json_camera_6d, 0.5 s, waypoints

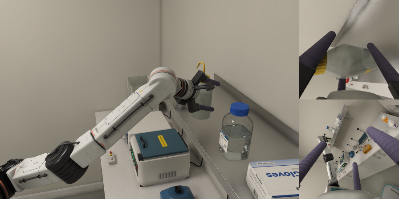R -443 476 340, 93 -10 34, 33 61 -72, 116. L 219 -16 993, 73 14 67, 13 93 -34, 94. Camera 2014, -2 -90 -43
{"right": {"position": [-0.443, 0.476, 0.340], "rotation": [0.138, -0.782, -0.608, 0.327, 0.615, -0.717], "gripper": 0.116}, "left": {"position": [0.219, -0.016, 0.993], "rotation": [0.668, -0.335, -0.664, 0.131, 0.932, -0.339], "gripper": 0.094}}

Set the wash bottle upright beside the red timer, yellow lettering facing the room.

{"right": {"position": [-0.443, 0.476, 0.340], "rotation": [0.137, -0.782, -0.608, 0.328, 0.615, -0.718], "gripper": 0.116}, "left": {"position": [0.218, -0.010, 0.996], "rotation": [0.678, -0.342, -0.650, 0.147, 0.931, -0.335], "gripper": 0.090}}
